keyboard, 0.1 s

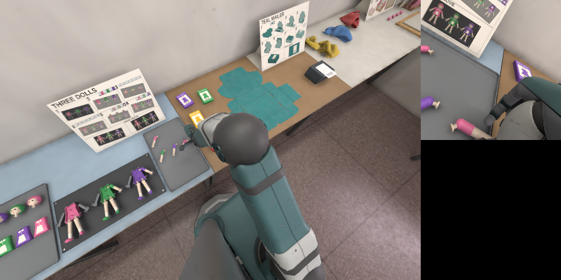R -119 766 352, -15 99 -4, -35 -1 94, 12, tips 15 28 124, 16 65 126, 6 44 74. Base. Head 53 66. Camera 1601, 0 91 41, 100 0 0

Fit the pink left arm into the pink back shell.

> f2 x1
